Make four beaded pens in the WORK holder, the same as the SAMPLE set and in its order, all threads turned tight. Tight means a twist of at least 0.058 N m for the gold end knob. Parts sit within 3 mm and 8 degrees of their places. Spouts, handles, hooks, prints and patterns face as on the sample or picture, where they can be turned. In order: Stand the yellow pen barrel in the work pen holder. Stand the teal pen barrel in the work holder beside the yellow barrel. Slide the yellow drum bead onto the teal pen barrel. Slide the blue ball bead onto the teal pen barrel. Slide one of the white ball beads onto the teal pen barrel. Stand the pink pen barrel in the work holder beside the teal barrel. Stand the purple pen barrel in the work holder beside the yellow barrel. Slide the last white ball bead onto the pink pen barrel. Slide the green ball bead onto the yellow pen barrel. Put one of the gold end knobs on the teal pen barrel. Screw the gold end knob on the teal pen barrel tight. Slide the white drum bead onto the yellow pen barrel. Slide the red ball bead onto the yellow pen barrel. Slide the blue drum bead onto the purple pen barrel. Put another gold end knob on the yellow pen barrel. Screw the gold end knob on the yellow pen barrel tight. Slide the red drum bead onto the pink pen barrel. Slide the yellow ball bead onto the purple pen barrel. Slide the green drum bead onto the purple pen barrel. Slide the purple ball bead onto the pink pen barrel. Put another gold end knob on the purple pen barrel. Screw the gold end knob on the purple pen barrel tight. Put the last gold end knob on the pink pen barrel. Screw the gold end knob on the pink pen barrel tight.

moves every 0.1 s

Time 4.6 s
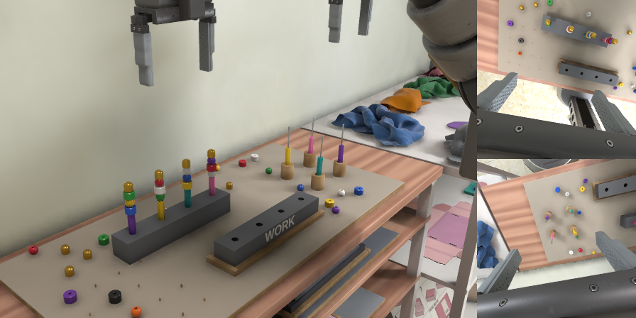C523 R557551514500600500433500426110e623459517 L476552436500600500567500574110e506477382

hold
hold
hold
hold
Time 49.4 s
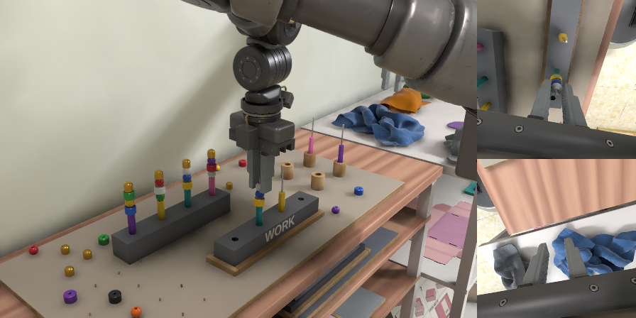C523 R601592566500600500429500571025e657502576 L509605449500600500567500426024e487508399

hold
L500498500
L501491501500501499500
L503482505501502499500
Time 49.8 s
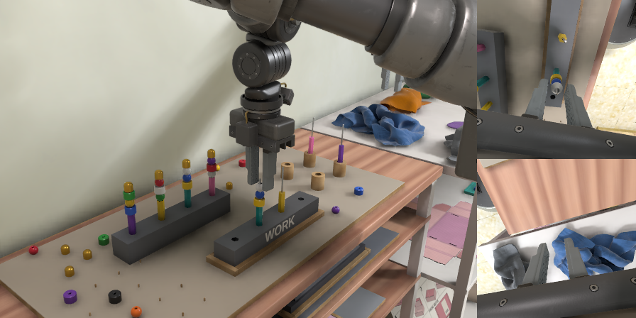C523 R601592566500600500429500571025e657502576 L509603449501600500567499425026e487508398

L507479517501503500500e507484511
L512480530501504500500e509482526
L515484541501505499500e510485536
L517487547501506499500
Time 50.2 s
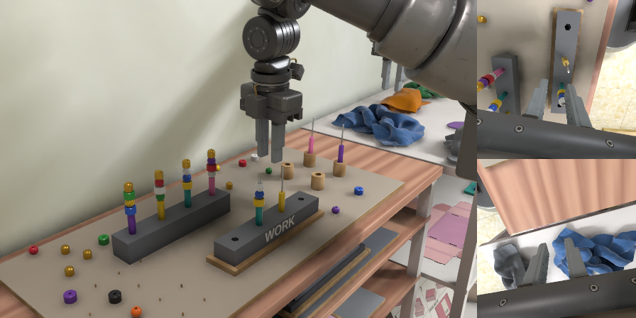C523 R601592566500600500429500571025e657502576 L515595463502600502562500421026e491501407

L519491547501506499500
L519493547502506498500
L519494548502506498500
L518495548502506499500e518497541
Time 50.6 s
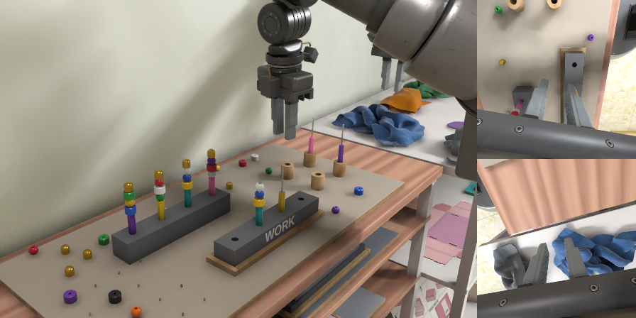C523 R601592566500600500429500571025e657502576 L524592483504600503554500416026e497499426

L519497548502506499500
L519497548502506499500
L519499548502506499500
L518500547501506499500
